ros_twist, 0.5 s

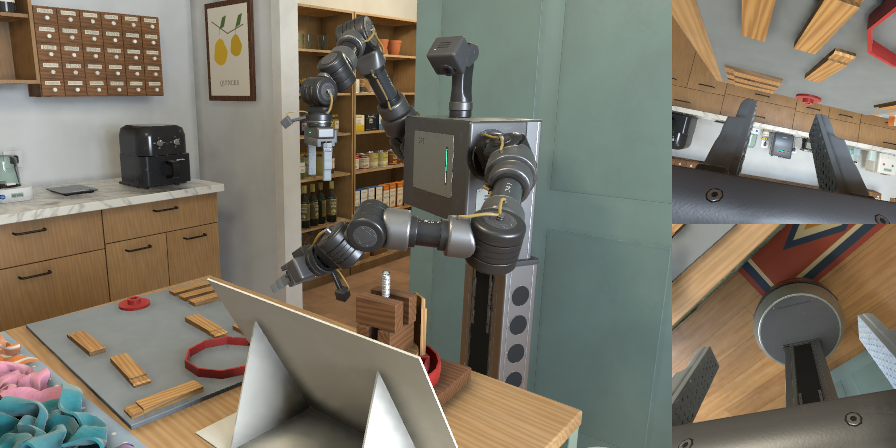R 453 -12 354, 0 0 -100, 0 -100 0, 110. L 618 231 146, 38 -73 -57, 89 46 0, 43. Base. Camera 936 1411 563, -34 -91 -22, -94 35 0

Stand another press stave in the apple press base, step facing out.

right_twist: {linear: {x: 0.000, y: 0.000, z: 0.000}, angular: {x: 0.00, y: 0.00, z: 0.00}}
right_gripper: {position: 0.110}
left_twist: {linear: {x: 0.079, y: -0.036, z: -0.109}, angular: {x: 0.25, y: 0.12, z: -0.15}}
left_gripper: {position: 0.043}
cmd_vel: {linear: {x: 0.000, y: 0.000}, angular: {z: 0.000}}
